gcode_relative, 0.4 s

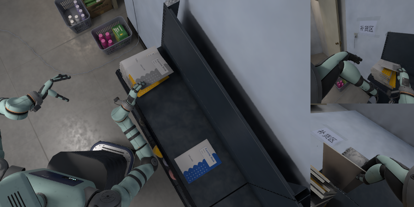R 582 -217 134, 87 -44 -24, 21 -11 97, 0, tips 13 35 104, 18 45 105, 5 45 105. L 439 73 282, 25 -75 -62, -97 -24 -10, 81, tips 13 10 103, 18 -89 104, 3 -89 105. Camera 296 -357 1182, 19 5 -98, 26 -97 0

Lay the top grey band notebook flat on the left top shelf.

T1 G91 G1 X-42.0 Y-54.4 Z45.5 A-1.8 B-3.9 C-1.1 S0.0
T1 M100 (thumb) 0.0 -1.4 1.0
T1 M100 (middle) -0.5 -1.0 -0.7
T2 G91 G1 X-0.1 Y-0.4 Z0.1
